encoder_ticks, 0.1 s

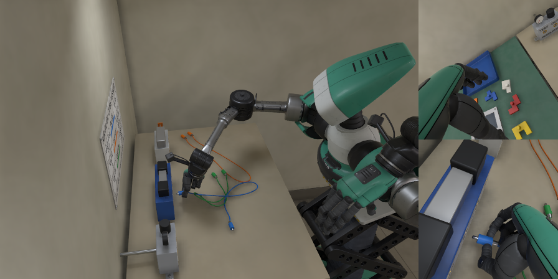R joints 109 24 -101 79 -107 98 -18, 632 -136 37, 33 17 -93, -17 -95 -24, 4, tips 18 34 106, 19 59 108, 6 45 64, -10 43 57, -22 42 52. L joints 16 93 58 110 100 -111 24, 357 402 377, 0 0 -100, -100 0 0, 96, tips 15 12 123, 21 -106 124, 4 -106 125, -13 -107 122, -28 -104 102. Torso joints 154. Base. Camera 752 881 939, -18 -82 -54, -97 23 -3
3288,2323,904,2952,830,3164,1847,4,18,34,106,19,59,108,6,45,64,-10,43,57,-22,42,52,2232,3101,2711,3297,3190,785,2316,96,15,12,123,21,-106,124,4,-106,125,-13,-107,122,-28,-104,102,154,0,0,2048

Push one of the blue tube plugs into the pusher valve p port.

3286,2314,904,2929,828,3159,1834,0,18,36,105,19,55,106,6,45,63,-10,43,56,-21,42,52,2232,3101,2711,3297,3190,784,2316,96,15,12,123,21,-106,124,4,-106,125,-13,-107,122,-28,-104,102,154,0,0,2048
